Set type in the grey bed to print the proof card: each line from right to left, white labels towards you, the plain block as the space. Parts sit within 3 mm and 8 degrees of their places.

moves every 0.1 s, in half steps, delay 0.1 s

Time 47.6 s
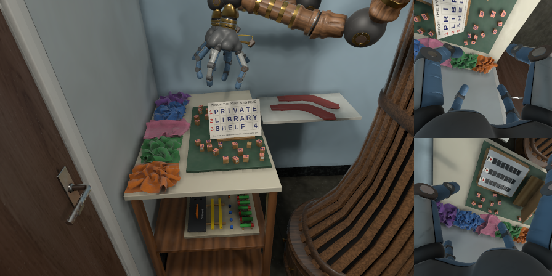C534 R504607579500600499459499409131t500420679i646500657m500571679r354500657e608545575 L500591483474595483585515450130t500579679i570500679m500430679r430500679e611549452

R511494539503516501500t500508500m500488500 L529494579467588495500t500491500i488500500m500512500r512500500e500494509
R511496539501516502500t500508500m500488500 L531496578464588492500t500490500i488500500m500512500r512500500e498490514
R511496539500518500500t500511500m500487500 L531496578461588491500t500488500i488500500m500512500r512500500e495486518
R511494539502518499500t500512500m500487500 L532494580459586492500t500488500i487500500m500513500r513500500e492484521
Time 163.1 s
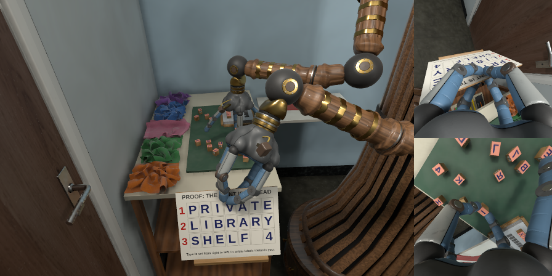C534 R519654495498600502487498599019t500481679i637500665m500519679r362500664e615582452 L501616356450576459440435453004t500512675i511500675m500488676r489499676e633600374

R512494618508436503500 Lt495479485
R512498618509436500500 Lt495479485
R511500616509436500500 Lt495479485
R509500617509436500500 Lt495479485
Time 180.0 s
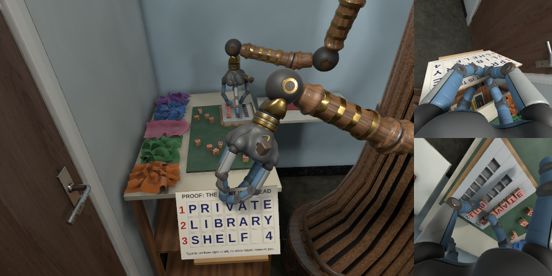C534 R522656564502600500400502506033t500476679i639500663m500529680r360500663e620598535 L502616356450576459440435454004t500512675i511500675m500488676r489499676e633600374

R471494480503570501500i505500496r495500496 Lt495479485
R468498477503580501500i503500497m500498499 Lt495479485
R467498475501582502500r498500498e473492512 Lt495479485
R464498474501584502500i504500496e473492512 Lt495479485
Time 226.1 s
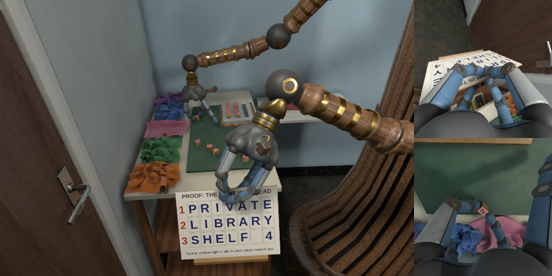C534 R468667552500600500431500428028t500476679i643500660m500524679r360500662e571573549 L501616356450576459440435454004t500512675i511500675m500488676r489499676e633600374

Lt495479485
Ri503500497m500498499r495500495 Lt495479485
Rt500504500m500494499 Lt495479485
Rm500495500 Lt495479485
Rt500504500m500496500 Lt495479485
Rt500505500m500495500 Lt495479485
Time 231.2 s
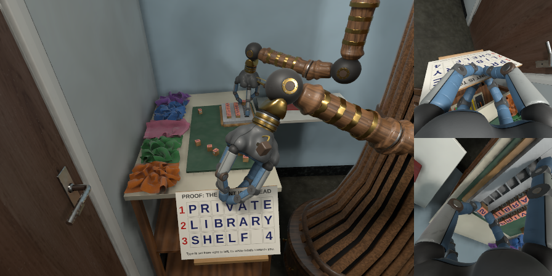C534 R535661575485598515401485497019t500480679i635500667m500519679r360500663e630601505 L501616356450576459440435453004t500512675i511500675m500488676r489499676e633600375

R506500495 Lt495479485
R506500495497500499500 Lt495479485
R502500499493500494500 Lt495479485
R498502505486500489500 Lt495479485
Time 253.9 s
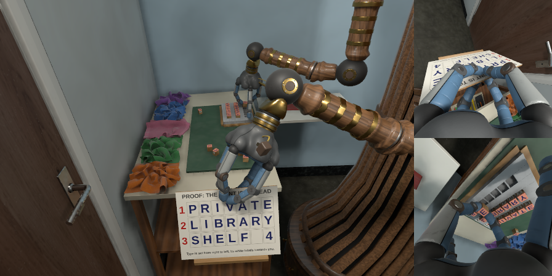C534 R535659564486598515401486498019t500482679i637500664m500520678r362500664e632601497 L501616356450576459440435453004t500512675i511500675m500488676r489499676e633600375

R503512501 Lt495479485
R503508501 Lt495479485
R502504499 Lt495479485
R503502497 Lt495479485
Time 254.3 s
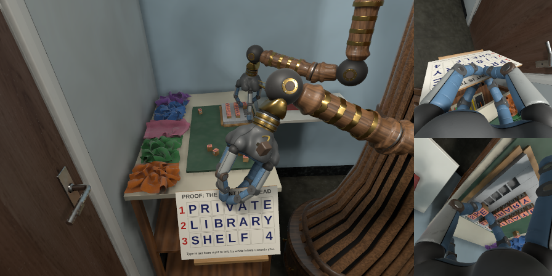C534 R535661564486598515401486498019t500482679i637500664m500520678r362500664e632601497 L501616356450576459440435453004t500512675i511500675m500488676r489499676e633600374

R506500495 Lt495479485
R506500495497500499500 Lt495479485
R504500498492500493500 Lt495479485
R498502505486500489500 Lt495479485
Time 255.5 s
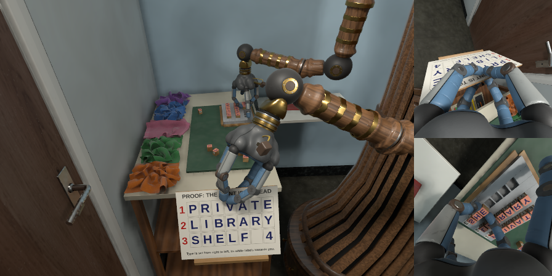C534 R535663565500600500400500499019t500482679i637500664m500520678r362500664e626601516 L502616356450576459440435453004t500512675i511500675m500488676r489499676e633600374

Rt500501499m500498499r501500501 Lt495479485
Rt500501500m500499500r501500500 Lt495479485
Rt500499500m500501500r500500499 Lt495479485
Rt500498500m500502500r499500499 Lt495479485
Rt500498500m500503500 Lt495479485
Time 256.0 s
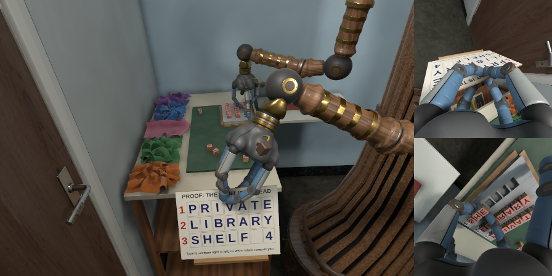C534 R535664565500600500400500499020t500481679i637500664m500521679r364500665e626601516 L501616356450576459440435454004t500512675i511500675m500488676r489499676e633600374

Rt500498500m500503500 Lt495479485
Rt500498500m500503500 Lt495479485
Lt495479485
R502498499m500503501 Lt495479485
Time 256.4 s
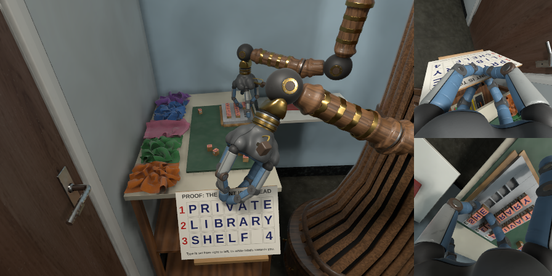C534 R535663565500600500400500499024t500478679i637500664m500522678r362500664e626601516 L502616356450576459440435454004t500512675i511500675m500488676r489499676e633600374

R502490499m500503501 Lt495479485
R502480499m500503501 Lt495479485
R503468501t500499500i503500498m500500501r498500498 Lt495479485
R499464494499504498500i506500496r495500496 Lt495479485
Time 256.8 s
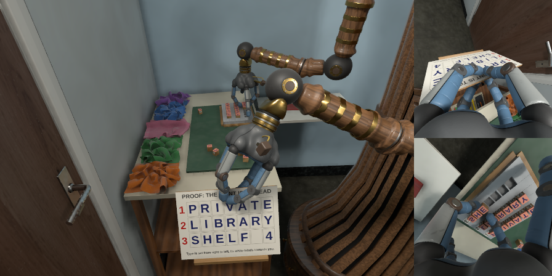C534 R535661565499600500400499499028t500478679i637500664m500525678r362500664e626601516 L501616356450576459440435454004t500512675i511500675m500488676r489499676e633600374

R491470475499518498500t500499500i506500495r494500495 Lt495479485
R481478454500534500500t500499500i504500496r495500496 Lt495479485
R470488430500550500500i502500498r497500497 Lt495479485
R463496414500560500500i503500497r498500498 Lt495479485
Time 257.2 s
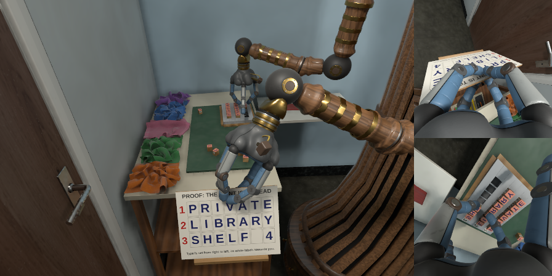C534 R532655558500600500402500518028t500477679i641500662m500524679r356500659e626601516 L502616356450576459440435454004t500512675i511500675m500488676r489499676e633600374

R464498411500564500500i503500497 Lt495479485
R464498411498566501500i503500497 Lt495479485
R465498413499564503500i503500497r499500500 Lt495479485
R466500415499562503500i503500497 Lt495479485
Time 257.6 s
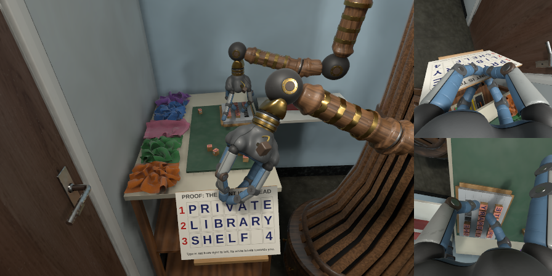C534 R522655535500600500426500567028t500476679i639500664m500524679r354500657e623601517 L501616356450576459440435453004t500512675i511500675m500488676r489499676e633600374

R467500416498562501500 Lt495479485
R465498417498562501500i504500497e468494532 Lt495479485
R465498417499562503500i505500496e464492532 Lt495479485
R465500417499562503500 Lt495479485
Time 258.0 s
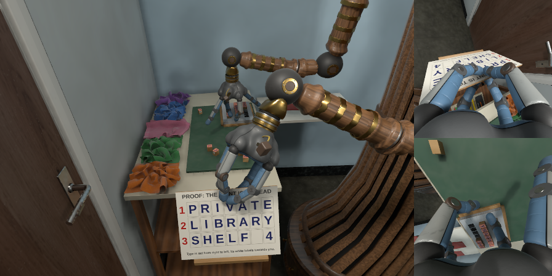C534 R515655519501600501459500591028t500476679i638500664m500524679r354500657e619600520 L501616356450576459440435453004t500512675i511500675m500488676r489499676e633600374

R463498414496562502500i505500496 Lt495479485
R463498414496562502500i505500495 Lt495479485
R462502412499564503500 Lt495479485
R461508410499566503500 Lt495479485
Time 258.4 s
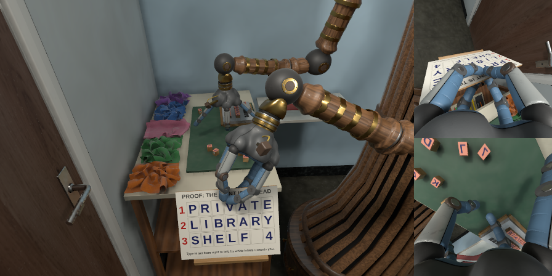C534 R507655500501600501506499600028t500476679i644500659m500524679r354500658e608597525 L501616356450576459440435454004t500512675i511500675m500488676r489499676e633600374

R461512408497566503500i501500499 Lt495479485
R460516406497568503500 Lt495479485
R461516410497566503500e434476481 Lt495479485
R473514435496548502500 Lt495479485
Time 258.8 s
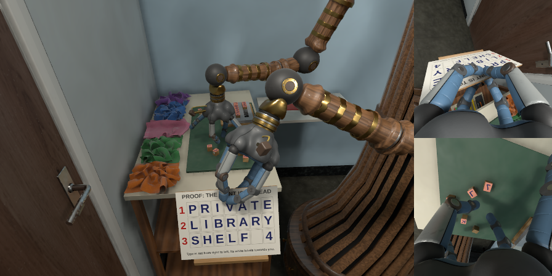C534 R498658479500600501555499584028t500476679i646500657m500524679r354500658e595593522 L501616356450576459440435453004t500512675i511500675m500488676r489499676e633600374

R483510464498530501500 Lt495479485
R493506484499514503500 Lt495479485
Lt495479485
R501498502498500501500 Lt495479485
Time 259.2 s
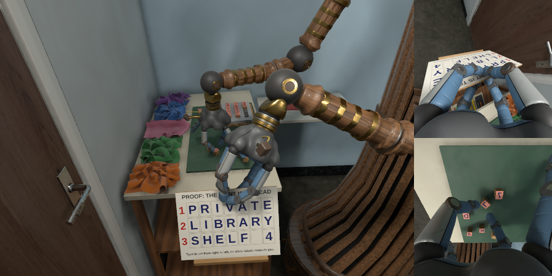C534 R494661472500600501571499571028t500476679i646500657m500524679r354500658e587590519 L501616356450576459440435453004t500512675i511500675m500488676r489499676e633600374

R501498502498500501500 Lt495479485
Lt495479485
Lt495479485
R501500502 Lt495479485
R497510508500502500500 Lt495479485
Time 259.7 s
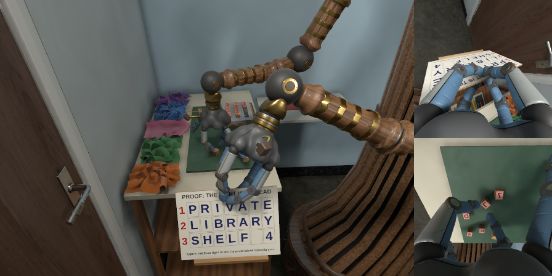C534 R494661472500600500571500571028t500476679i646500657m500524679r354500658e587590519 L501616356450576459440435453004t500512675i511500675m500488676r489499676e633600374

R495520513 Lt495479485
R496522511 Lt495479485
R500520504 Lt495479485
R501516502 Lt495479485
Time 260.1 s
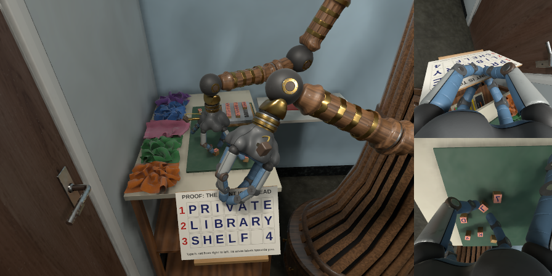C534 R493664473500600500571500570028t500476679i646500657m500524679r354500658e587590519 L501616356450576459440435453004t500512675i511500675m500488676r489499676e633600374

R503510501 Lt495479485
Lt495479485
Lt495479485
Lt495479485
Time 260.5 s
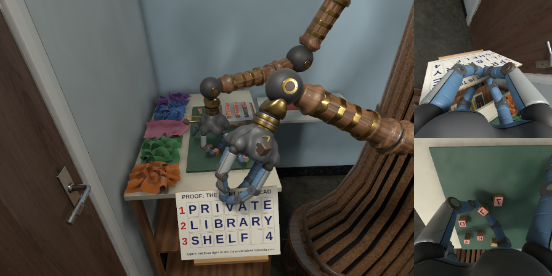C534 R493667473500600500571500570028t500476679i646500657m500524679r354500658e587590519 L501616356450576459440435453004t500512675i511500675m500488676r489499676e633600374

Lt495479485
Rt500503500m500496500 Lt495479485
Rt500505500m500494500 Lt495479485
Rt500505500 Lt495479485
Rt500505500m500494500 Lt495479485
Rt500501500m500497499 Lt495479485
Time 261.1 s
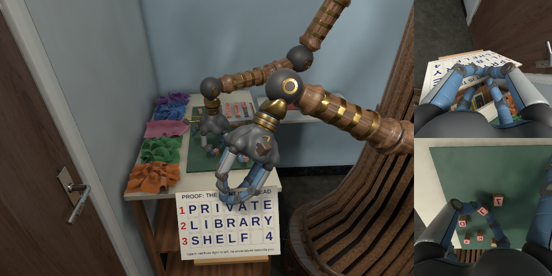C534 R493667473500600500571500570020t500480679i646500657m500520680r354500658e587590519 L501616356450576459440435453004t500512675i511500675m500488676r489499676e633600374

Rt500502498i497500503m500496497r502500502 Lt495479485
R503498501i495500504r503500503 Lt495479485
R503488501i494500505m500497498r504500503 Lt495479485
R501476502t500502499i494500505r503500503 Lt495479485
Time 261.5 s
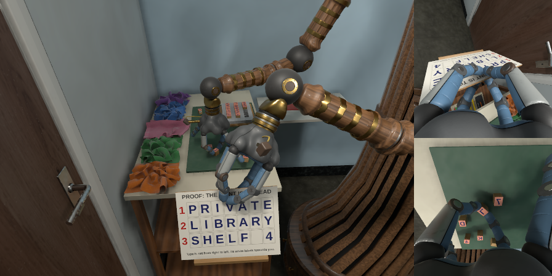C534 R493667473500600500571500570019t500481679i642500661m500519679r356500660e587590519 L501616356450576459440435453004t500512675i511500675m500488676r489499676e633600374

R501464502 Lt495479485
R505458506500496500500i497500502r504500503 Lt495479485
R513458523501484502500r503500502 Lt495479485
R523464542501468502500 Lt495479485
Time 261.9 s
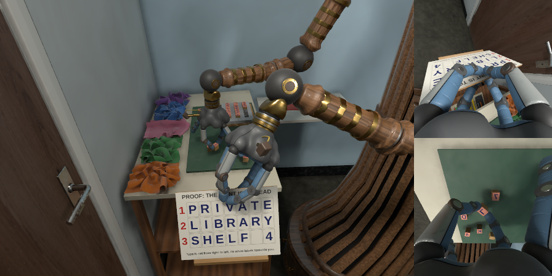C534 R493659474499600500569500572019t500480679i637500665m500519679r360500663e587590519 L501616356450576459440435453004t500512675i511500675m500488676r489499676e633600374

R536470565503448501500r502500501e542516529 Lt495479485
R545472585507434501500 Lt495479485
R545482589507432501500 Lt495479485
R544494583506434499500 Lt495479485
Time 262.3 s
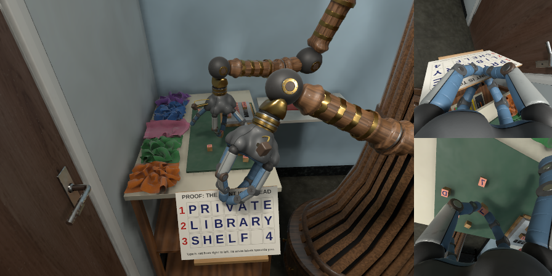C534 R501652489496600502534499594019t500480679i637500665m500519679r363500665e598595524 L501616356450576459440435453004t500512675i511500675m500488676r489499676e633600374

R543500581508436499500 Lt495479485
R542500578511438500500 Lt495479485
R538500575511440500500 Lt495479485
R538500575510442498500 Lt495479485
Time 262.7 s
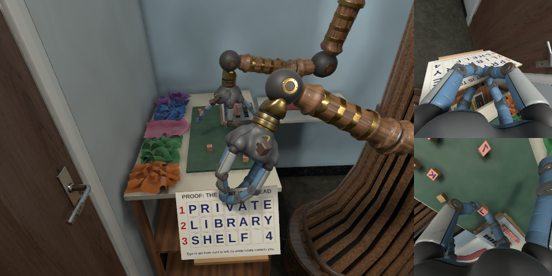C534 R509652507494600505486494599019t500480679i637500665m500519679r363500665e613599522 L501616356450576459440435453004t500512675i511500675m500488676r489499676e633600374

R540500574510442498500 Lt495479485
R539502572510442498500 Lt495479485
R539502572510442498500 Lt495479485
R538500575512442497500 Lt495479485
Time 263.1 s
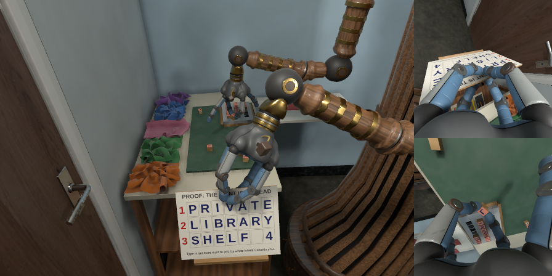C534 R517652523492599507445489583019t500480679i637500665m500519679r363500665e624601512 L502616356450576459440435453004t500512675i511500675m500488676r489499676e633600374

R539500577512442497500 Lt495479485
R541500580514438496500e525500487 Lt495479485
R544502583514436496500e527500501 Lt495479485
R548506590515428493500e528500505 Lt495479485
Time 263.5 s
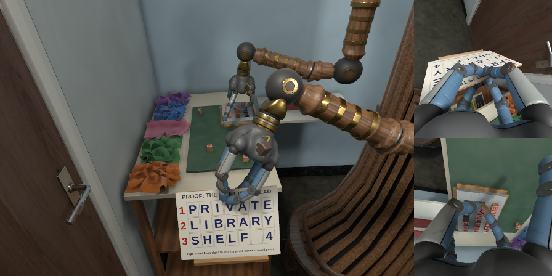C534 R525652539489599511415485550019t500480679i637500664m500519679r363500665e631601504 L501616356450576459440435453004t500512675i511500675m500488676r489499676e633600375

R548514592516428493500e527500507 Lt495479485
R537516573514444496500e521500508 Lt495479485
R522514545509466496500 Lt495479485
R513508523505484498500 Lt495479485
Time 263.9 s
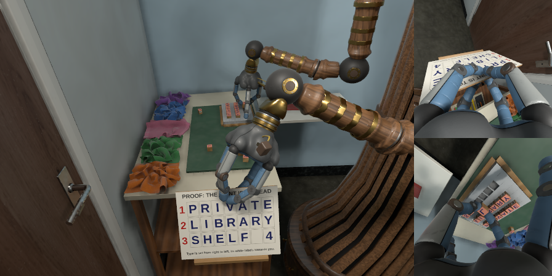C534 R534655556487598514401486504019t500480679i637500664m500519679r363500665e638601505 L502616356450576459440435453004t500512675i511500675m500488676r489499676e633600374

R505504511504494498500 Lt495479485
Lt495479485
Lt495479485
R502498499501500502500 Lt495479485
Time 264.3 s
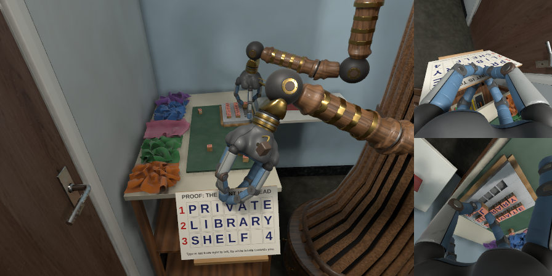C534 R535656559487598516401487499019t500480679i637500664m500519679r363500665e638601505 L501616356450576459440435453004t500512675i511500675m500488676r489499676e633600375

Lt495479485
Lt495479485
Lt495479485
Lt495479485
Lt495479485
Lt495479485
Lt495479485
Lt495479485
Lt495479485
R503504501499500498500 Lt495479485
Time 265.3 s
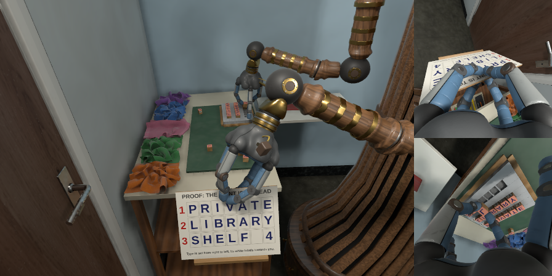C534 R535656559486598516401486498019t500480679i637500664m500519679r363500665e638601505 L501616356450576459440435453004t500512675i511500675m500488676r489499676e633600375

R504512500497498499500 Lt495479485
R503516501497498499500 Lt495479485
R503518501 Lt495479485
R503514501 Lt495479485
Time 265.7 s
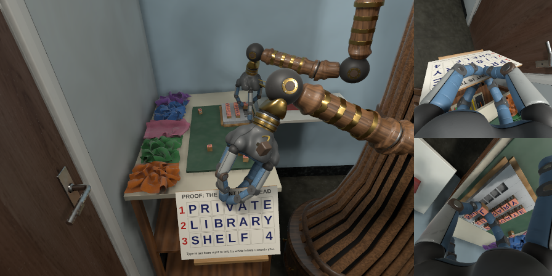C534 R535659559487598514401488498019t500480679i637500664m500519679r363500665e638601505 L501616356450576459440435453004t500512675i511500675m500488676r489499676e633600375

R502510499 Lt495479485
R502506499 Lt495479485
R504504498 Lt495479485
R505502498 Lt495479485
